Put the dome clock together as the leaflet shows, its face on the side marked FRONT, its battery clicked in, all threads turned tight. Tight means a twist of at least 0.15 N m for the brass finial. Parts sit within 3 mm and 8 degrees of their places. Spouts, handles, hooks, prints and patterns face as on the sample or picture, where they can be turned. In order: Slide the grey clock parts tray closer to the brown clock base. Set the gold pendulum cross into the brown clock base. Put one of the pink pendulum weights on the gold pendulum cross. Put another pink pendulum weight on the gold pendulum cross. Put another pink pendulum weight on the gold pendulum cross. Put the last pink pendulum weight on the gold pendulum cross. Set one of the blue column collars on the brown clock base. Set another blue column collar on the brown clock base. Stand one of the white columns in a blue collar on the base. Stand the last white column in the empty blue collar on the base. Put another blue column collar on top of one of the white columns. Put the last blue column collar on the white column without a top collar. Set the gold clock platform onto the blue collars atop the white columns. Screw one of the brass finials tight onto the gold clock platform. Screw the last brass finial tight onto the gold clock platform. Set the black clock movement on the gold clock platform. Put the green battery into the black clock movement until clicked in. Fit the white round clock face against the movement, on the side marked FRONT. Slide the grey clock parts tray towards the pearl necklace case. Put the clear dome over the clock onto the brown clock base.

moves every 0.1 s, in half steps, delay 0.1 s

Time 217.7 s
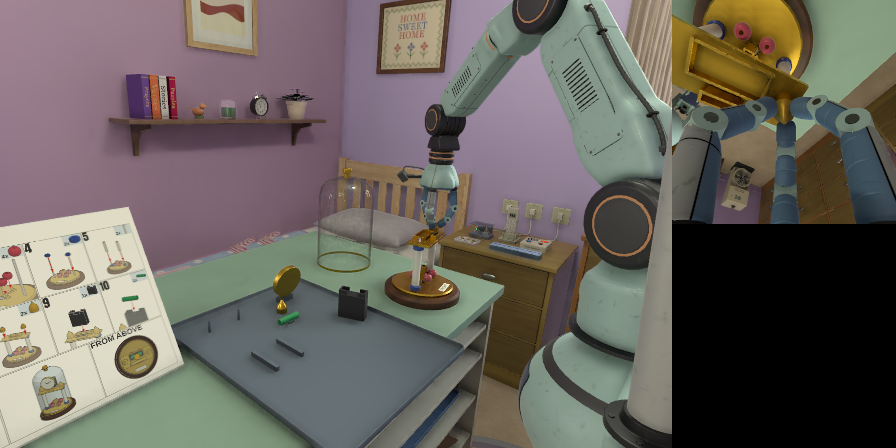C516 R562574500501600499571500570013t500485646i512508647m489508646e584461432

R501502496500610500500
R501502496500612500500
R499504496500610500500t500505498i491498497m505494497
R498502498500610500500
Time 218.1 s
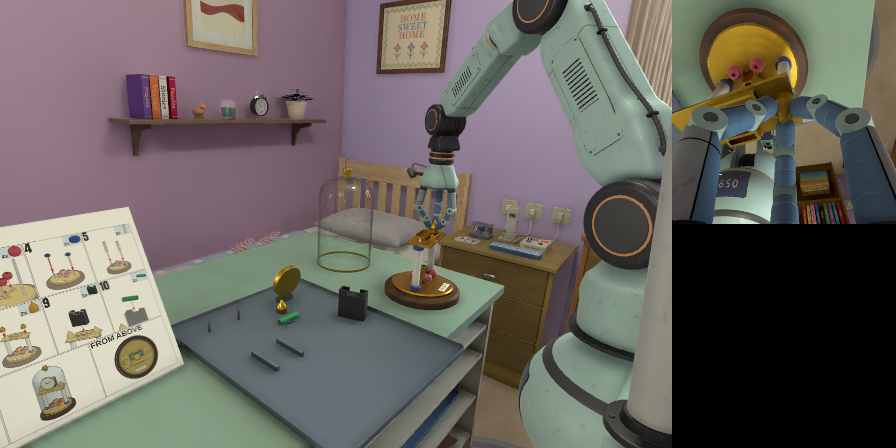C516 R562574500501600500600499494013t500485646i513507647m489508646e584460432

R500502498500610500500
R500504498500612500500
R498504498500608500500
R498502498500584500500
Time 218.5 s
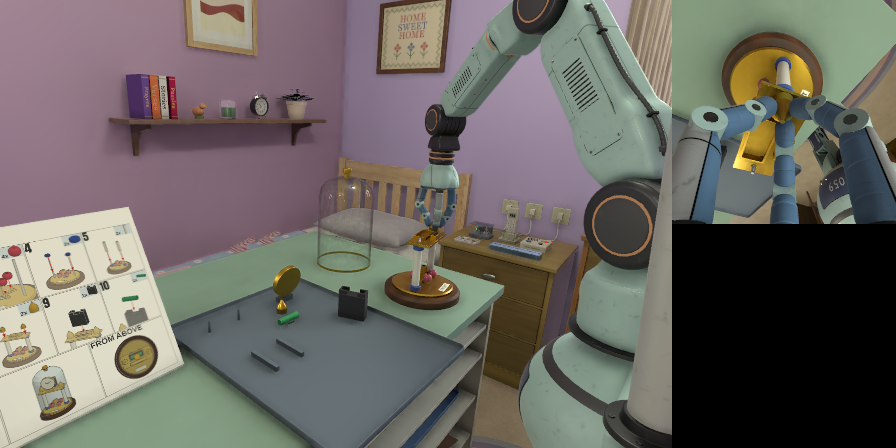C516 R562574500501600499571499429012t500484647i512507647m489507646e584460432

R500502498500542500500
hold
hold
Rt500505498i495499498m504497498
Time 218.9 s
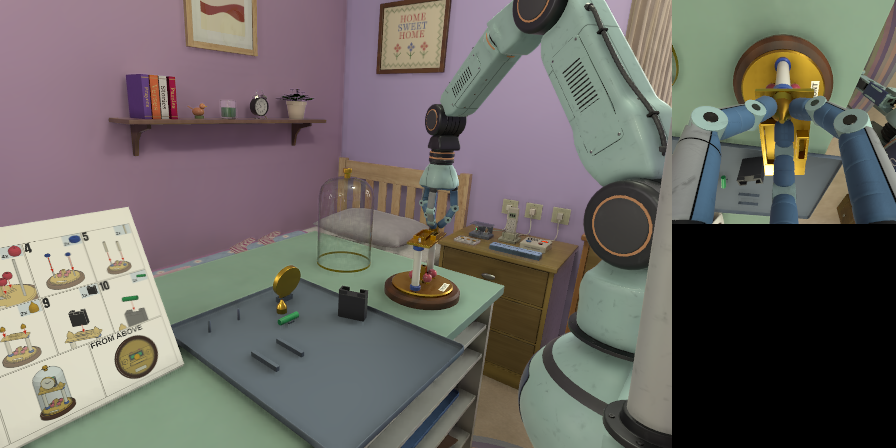C516 R563574500501600500548499412014t500483647i512507647m488507647e584460432

Rt500502499i498499499m501499499
Rt500499500i501500500m499501500
Rt500497500i503502500m497502500
Rt500495500i504503500m496502500
Rt500494500i507504500m494504500
R498502500500500500500t500495500m495503500
Rt500499500i504501500
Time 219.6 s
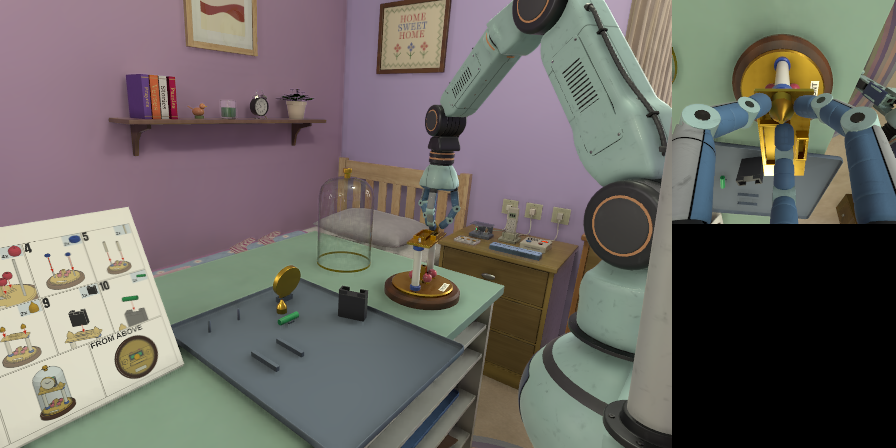C516 R562574500501600499548499412024t500478647i516510647m483510646e584460432

R500500500500492500500t500501500i501500500m499500500
R502498500500456500500
R500496500500418500500
R500496500500400500500
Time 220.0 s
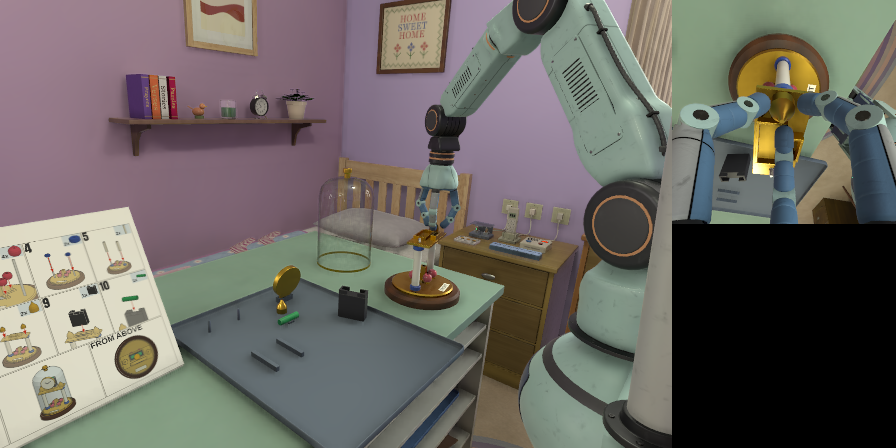C516 R562574500501600500573499432027t500478647i519511647m481511646e584460432

R500498500500396500500
R500498500500398500500
R500498500498396500500
R500500500498394500500
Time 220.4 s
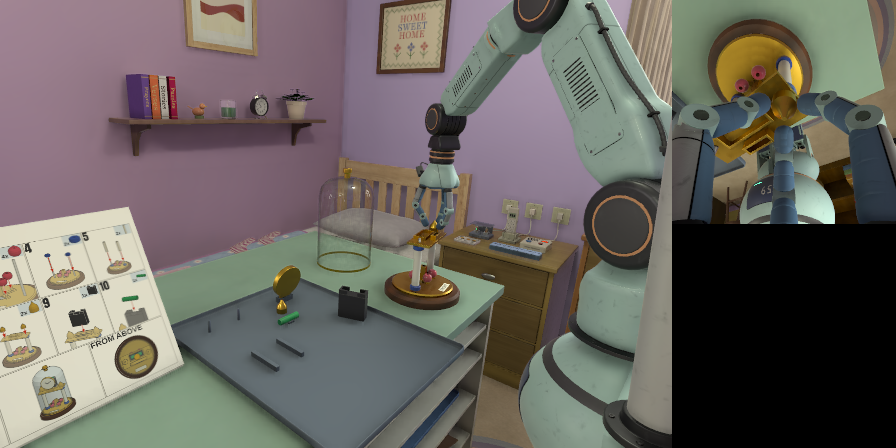C516 R562573500501600499600499504027t500478647i519511647m482511646e584460431

R500502500500396500500
R500500500500398500500
R500500500500396500500
R500500500500396500500
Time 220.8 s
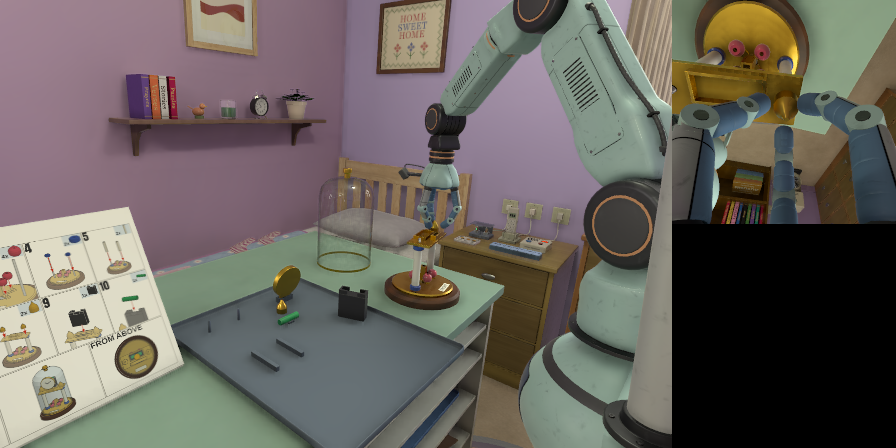C516 R562573500501600499568500573027t500478647i519511647m482511646e584460431

R500500500500396500500
R500500500500396500500
R500500500498396500500
R500500500498398500500
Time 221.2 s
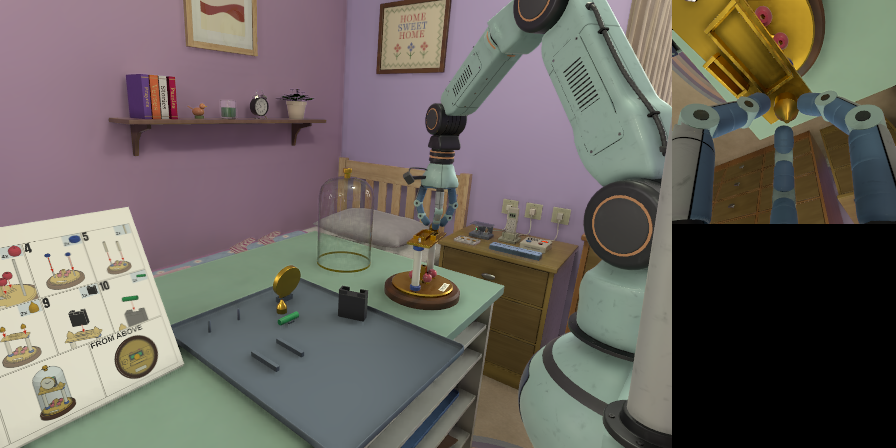C516 R562573500500600499496501600027t500478647i519511647m482511646e584460431

R500500502500394500500
R500500500500394500500
R500500500500396500500
R500500500500398500500
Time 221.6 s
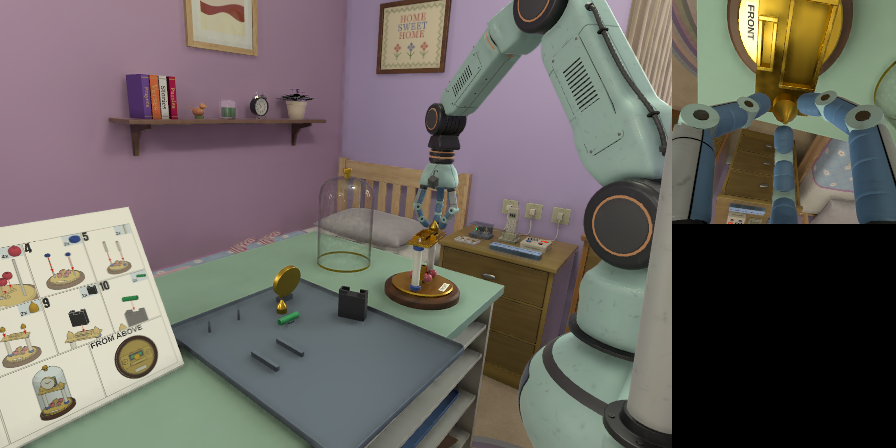C516 R562573500500600499433501574027t500478647i519511647m482511646e584460432

R500500500500396500500
R500500500500396500500
R500500500500398498500
R500500500500398498500
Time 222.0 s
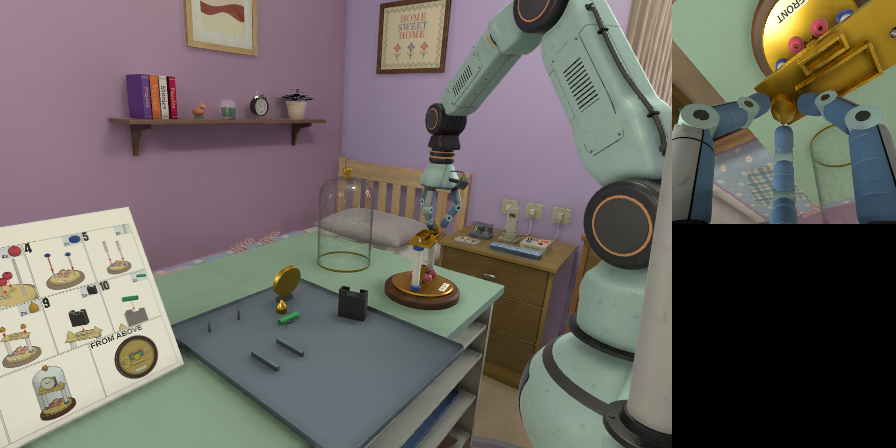C516 R562573500500600499400500505027t500478647i519511647m482511646e584460432

R500500500500396500500
R500502500500396500500
R500504500500396500500
R500504500500396500500
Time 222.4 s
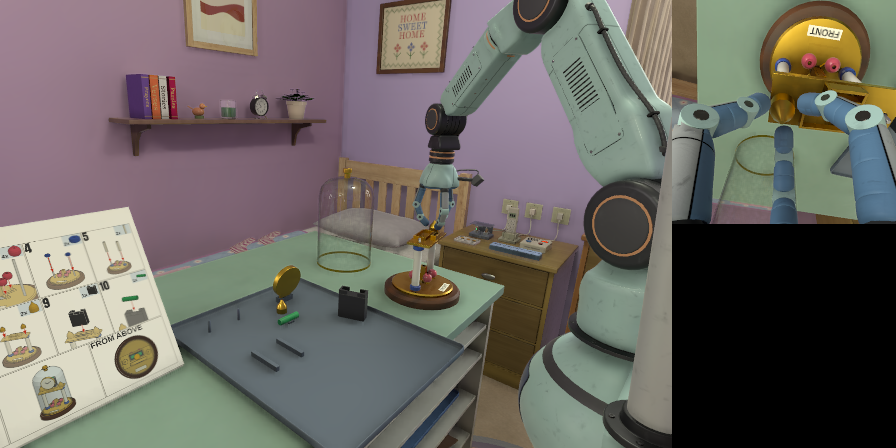C516 R562573500501600500426500433027t500478647i519511647m482511646e584460432

R500502500500402500500
R500500500500440500500
hold
hold
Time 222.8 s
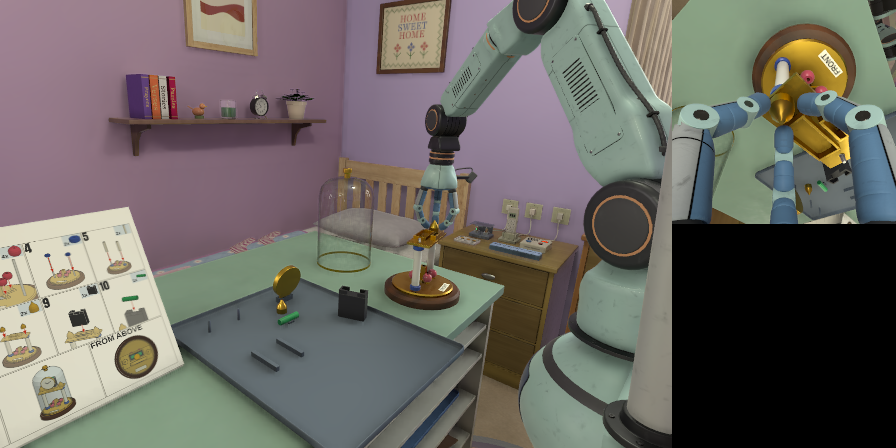C516 R562574500500600499474500404027t500478647i519511647m482511646e584460432

R500500500500500500500
hold
Rt500506500i496497500m504498500
hold
Rt500506500i495497500m504498500
Rt500501500i495497500m504498500
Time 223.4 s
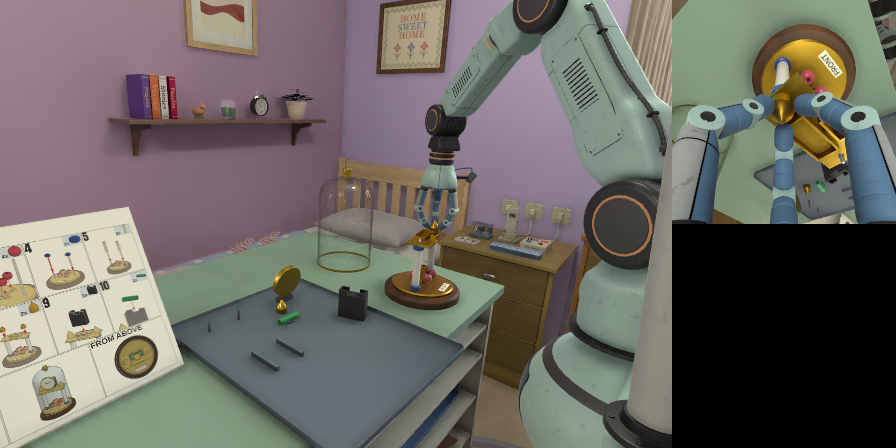C516 R562574500500600500474500403019t500483647i515508647m485509646e584460432

Ri495497500m504498500
Rt500500499i495497500m504497500
Rt500506497i495497497m504497497
Rt500509497i493496496m507496496
R500502500500508500500t500508497
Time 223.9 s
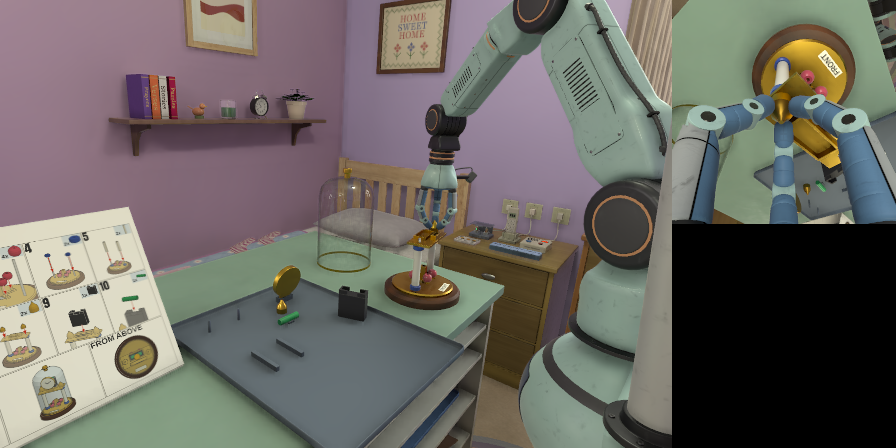C516 R562574500500600499474500403015t500483647i512506648m487507647e584460432

R500500500500544500500m506497497
R500500500500584500500i493497496
R500502500500602500500m505496497
R500502500500606500500
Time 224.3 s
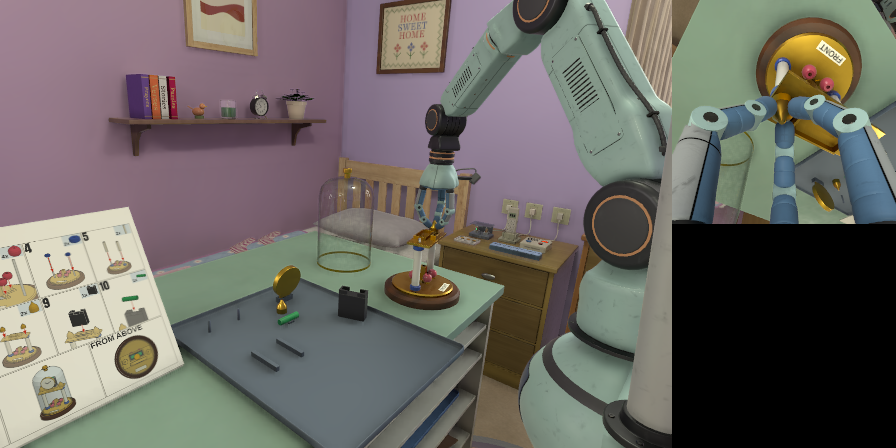C516 R562574500500600500436500423012t500485646i511506646m488508646e584460432

R500502500500606500500t500505498i494497497m506495497
R500502500500606500500
R502502500500604500500
R502502500500604500500
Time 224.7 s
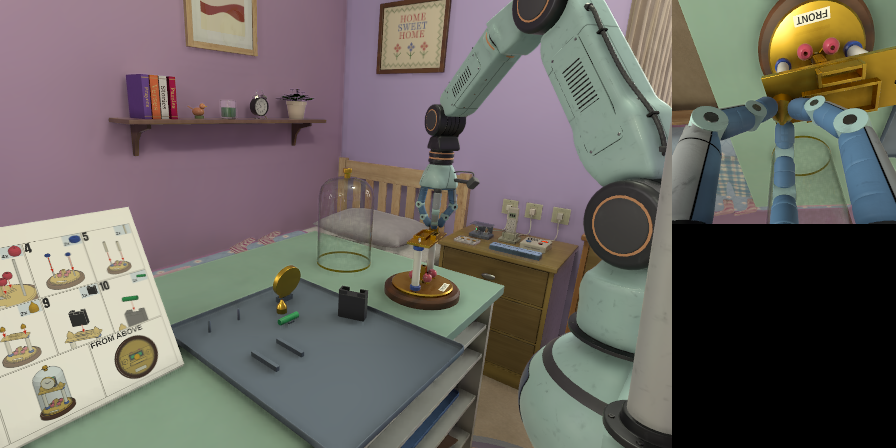C516 R562574500501600500401501483012t500485646i511507646m487508646e584460432

R502502498500608500500
R502502498500606500500
R502502498500606502500m506492496
R502502498500598502500
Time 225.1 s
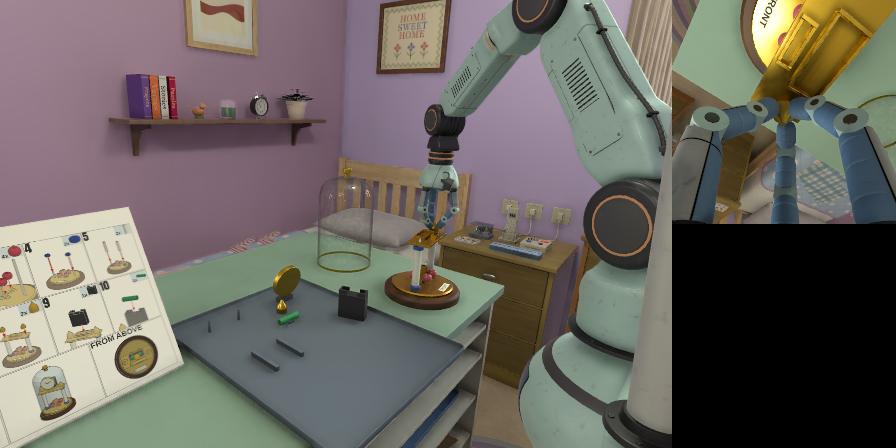C516 R562574500501600500419501559012t500486646i511506646m488510646e584460432

R502502498500562500500
Ri492498496
R502504498500504500500
Ri492500496m504490496
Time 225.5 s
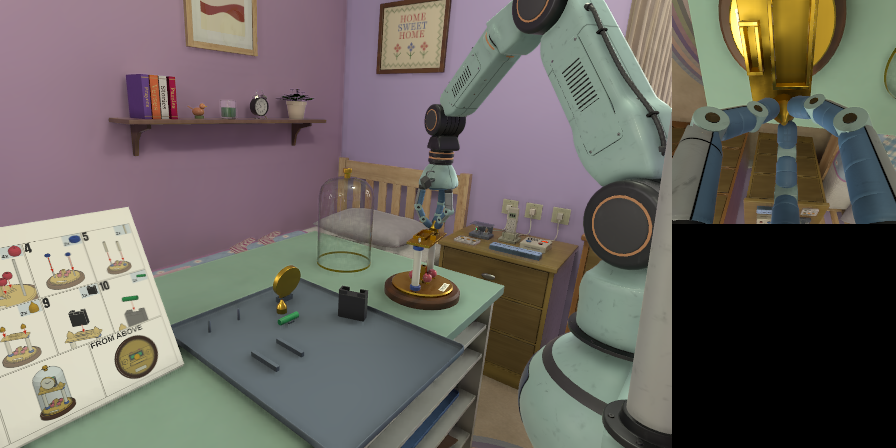C516 R562574500500600500455500589012t500487646i512505646m489510646e584460432

hold
R500500500500500500500
hold
hold
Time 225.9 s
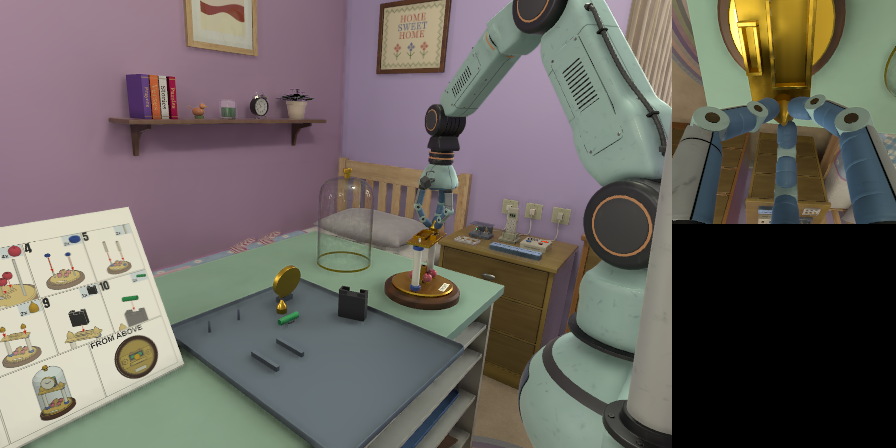C516 R562574500500600500456500590011t500486646i511506645m489509646e584460432

Rt500503499i493500498m505490496
R500500500
hold
hold
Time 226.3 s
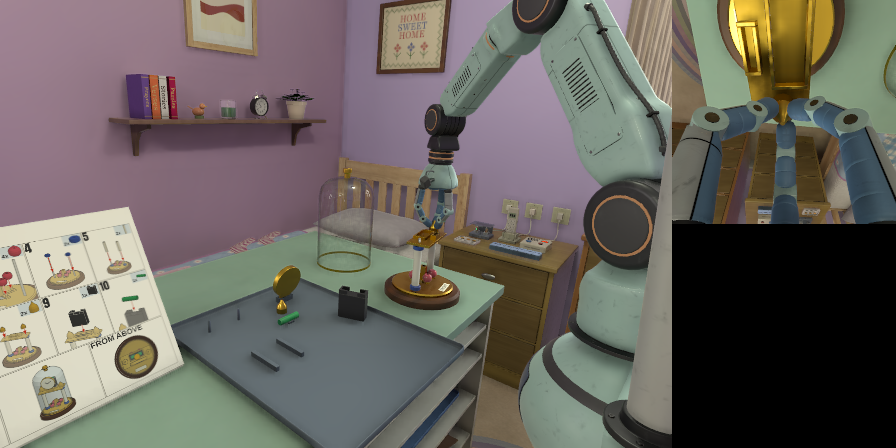C516 R562574500500600500456500590011t500486646i510506645m488509646e584460432

hold
Ri494500498m506493496
Rt500501499i497500499m502496498
Rt500499500i501500500m499500500
Rt500497500i502501500m498501500
Rt500496500i504502500m496502500
Rt500492500i508505500m492503500
Ri509505500m492503500
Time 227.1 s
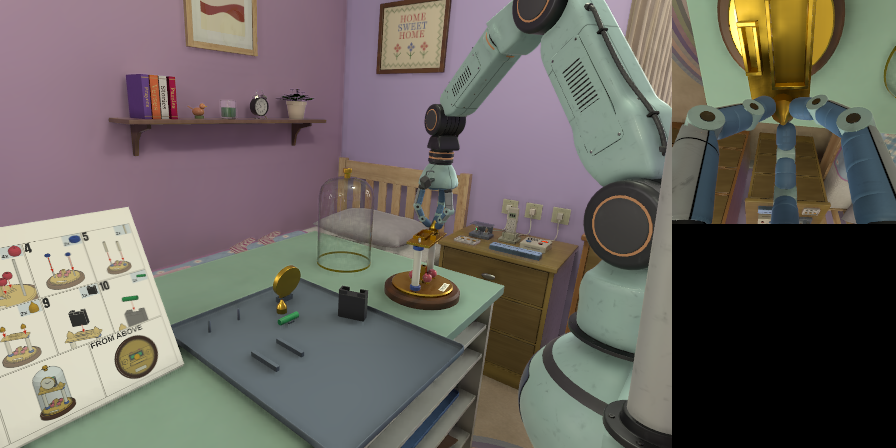C516 R562574500500600500456500590020t500481646i514508646m484511646e584460432

Ri506504501m495501501
Ri503502501m498500500
R500500500498500500500
R502502498493500496500
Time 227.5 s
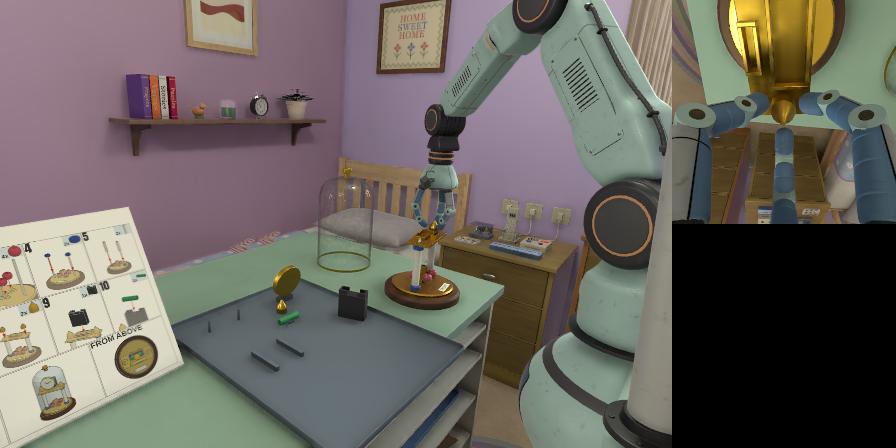C516 R562574500500600499456501590031t500477646i520512646m480512646e584461432

R502502500487500493500
R500502502483500492500
R499502504482500490500
R499502504480500490500
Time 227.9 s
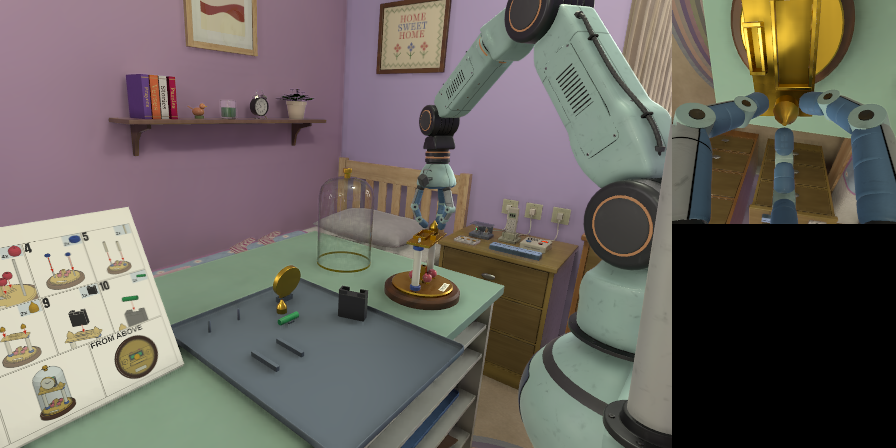C516 R562574500506599488456514589031t500477646i520512647m480512646e582465437

R499504504483500492500
R500508502489500496500
R500508500493500496500
hold
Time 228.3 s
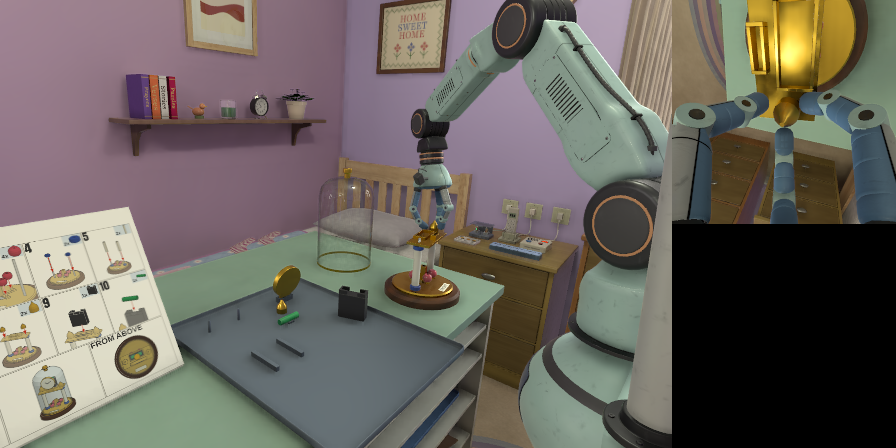C516 R562575500510597479457524587031t500477646i520512647m480512646e580469442

hold
Ri499499500
Rt500504500i496497500m504498500
hold
Ri496497500m504498500
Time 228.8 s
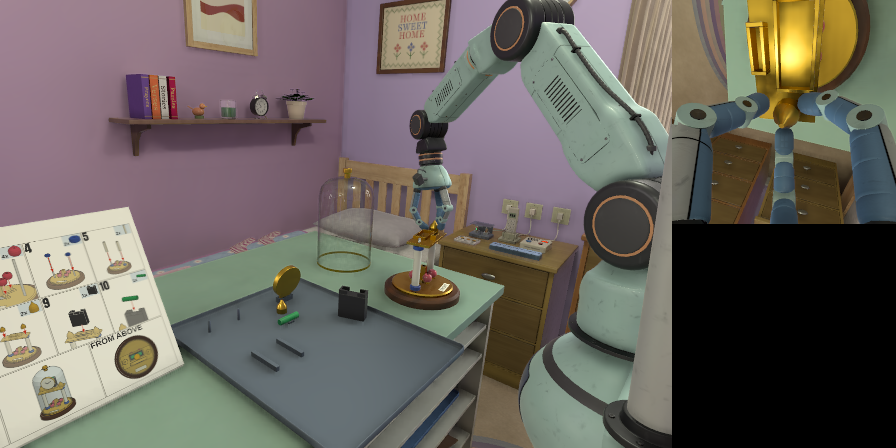C516 R562575500511597478457524587027t500479646i518511647m481511646e580470442

Rt500504500i496498500m504497500
Ri499500500m501499500
Rt500504501m499500500
Rt500504501
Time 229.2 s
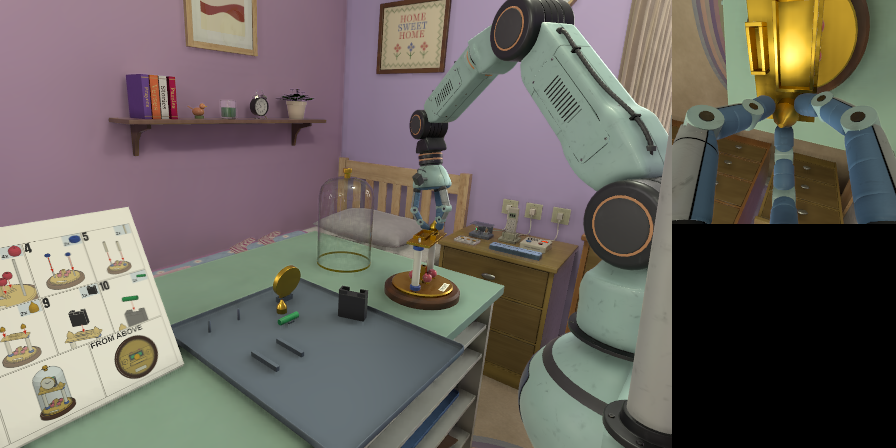C516 R562575500511597478457524587021t500483646i517509647m483510647e580470442

Rt500504500
Rt500504498i493496497m506496498
Rt500510494i483490491m516491492
Rt500517489i475485484m524486485
Rt500516491i477487486m522488487
R500500500t500514492i479488487m520489488
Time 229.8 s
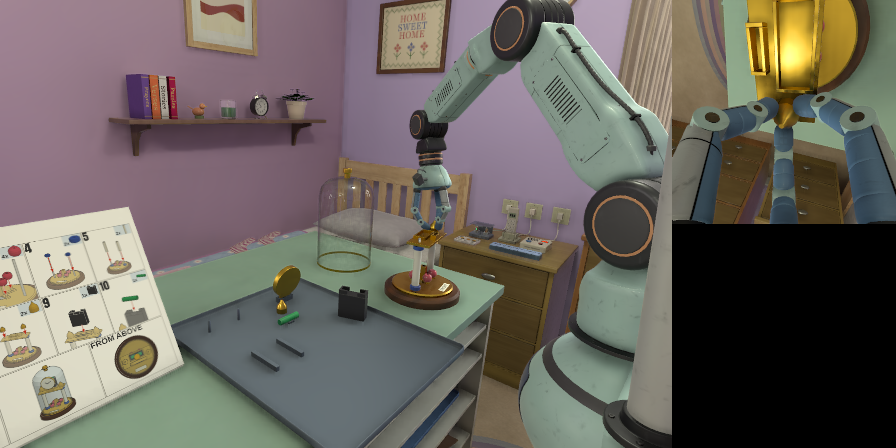C516 R562575500511597478457524587017t500486646i515508646m484509646e580470442

hold
R500500500500510500500
R500500500500526500500
R502500500500536500500
R502500500500540500500
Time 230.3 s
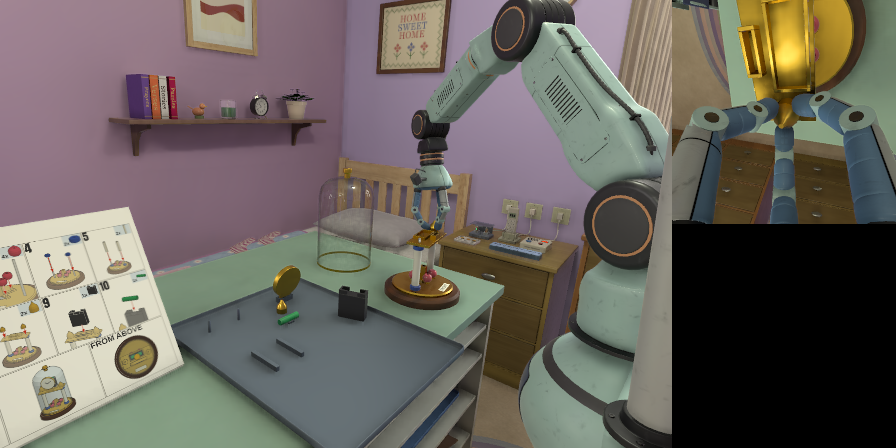C516 R562575500508597477469524592017t500486646i516507646m485509646e580470443

R502500500500540500500
R502500500500538500500i478491487m518488489
R502500500500538500500
R502500500500540502500t500516492i475491486m519487488
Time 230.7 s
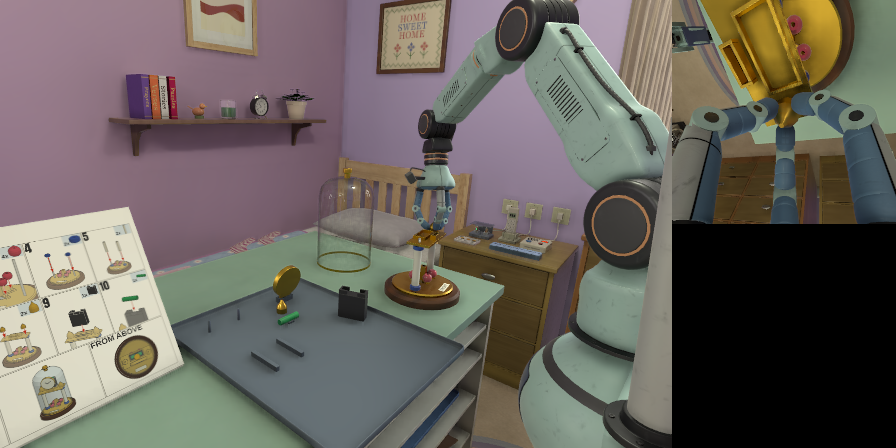C516 R562575500501597476497524597017t500486646i516506646m486510646e582470443

R502500500500540502500t500518490i473490483m521485486
R502500500500538500500t500520488i470488480m524484483
R502500500500538500500t500521487i469488479m525483482
R502500500500540500500m524483482
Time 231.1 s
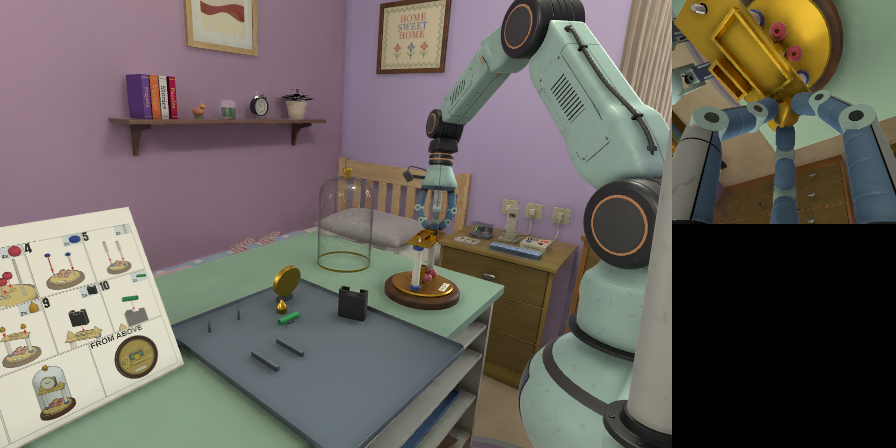C516 R562575500494597476525524594016t500486645i516506646m486510645e584469443

R502500500500540500500
R502500500500538500500
R502500500500538500500t501520488i468490479m523482483
R502500500500540500500
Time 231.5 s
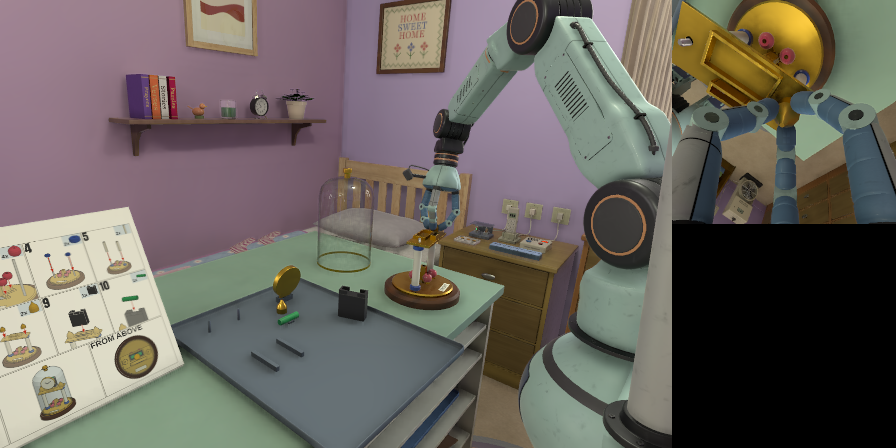C516 R562575500487597479552524582016t500487645i517505646m487510645e586467441

R502500498500540500500
R502500500500538500500t501520488i467492479m521481483
R502500498500538500500
R502500498500540500500
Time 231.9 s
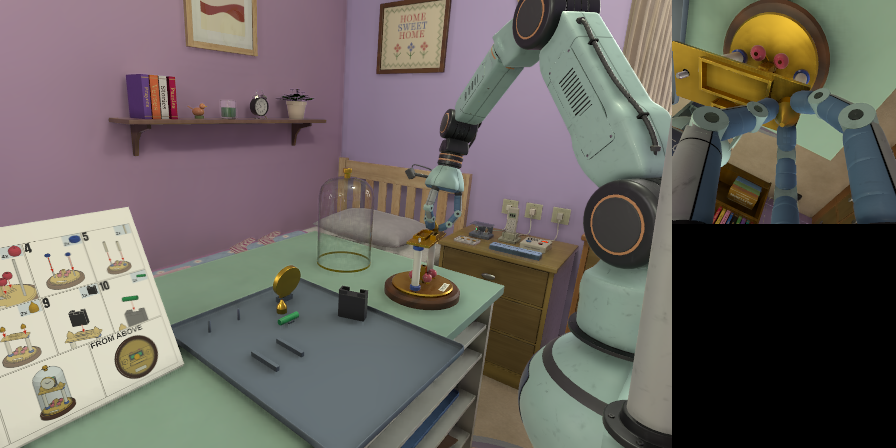C516 R562575500482597484573524564016t500487645i517505646m487510645e588465440

R502500500500534502500t501520488i466493479m520480484
R504500501500522500500
R502500500500516500500t501520488i465494478m520479484
R502500500500514500500t501521488
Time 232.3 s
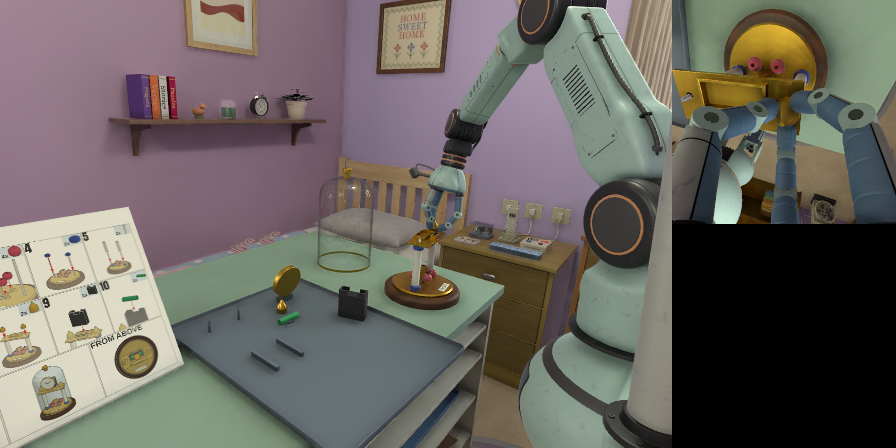C516 R562575500479597488585524546016t500487645i517505646m487510645e589463437

R502500498500514500500t501520488
R502500498500514500500t502520488i465495478m519479484
R504500499500514500500t502520488i464495478
R502502498500514500500t502520488m519479484
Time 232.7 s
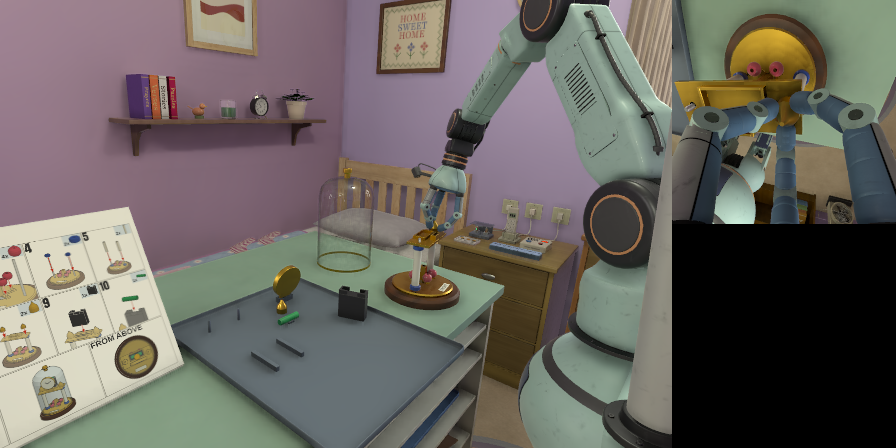C516 R562575500478597491589524538015t500487645i516504646m487509645e589462436

R502504498500512500500t502519489i469497482m518483487
R503506496498512500500t502520488i469496482m520484486
R503506496498514500500t502521487i469496481m520483485
R503506496500514500500t502521487
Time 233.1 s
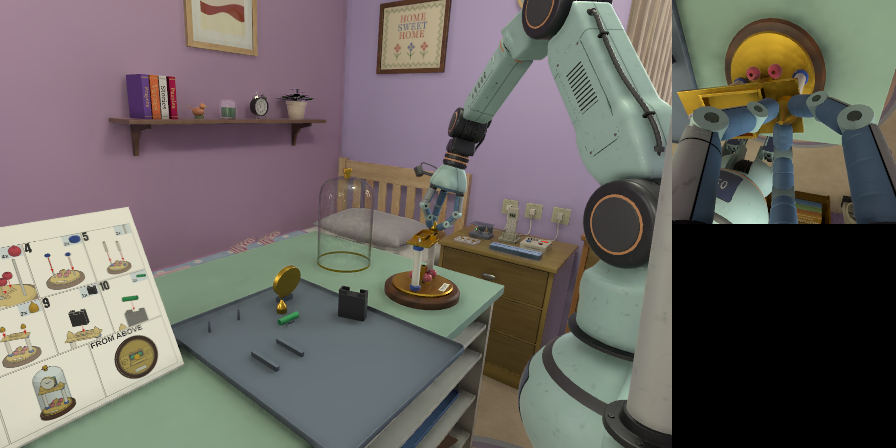C516 R563575500477597493593524529013t500487645i514505645m487507644e590461435

R503506496500520502500t502521487i468497481
R503506496498530502500t502521488
R503506496498530500500t502520488
R502506498498522500500t502521488m518481486
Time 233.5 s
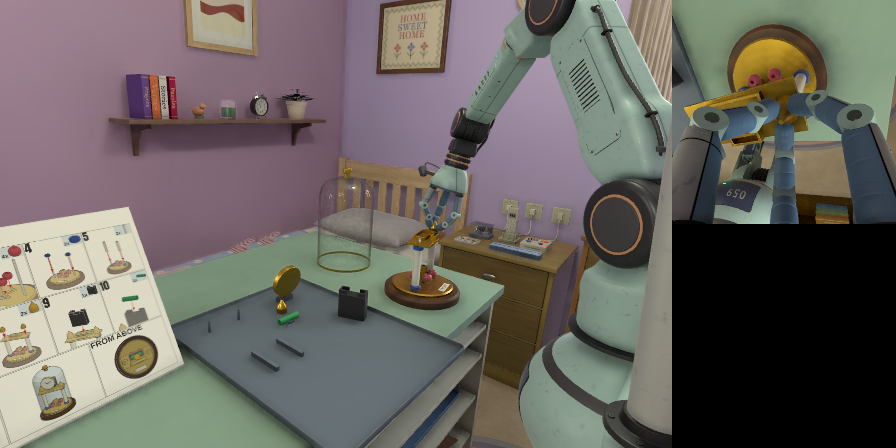C516 R563575500476597498596524511012t500487645i515503645m488508644e590460433

R502506498500516500500t502520488i466499480m517480486
R502506498500514500500t502520488
R502506498498514500500t502520488i466500480m516480486
R503506496498514500500t502520487
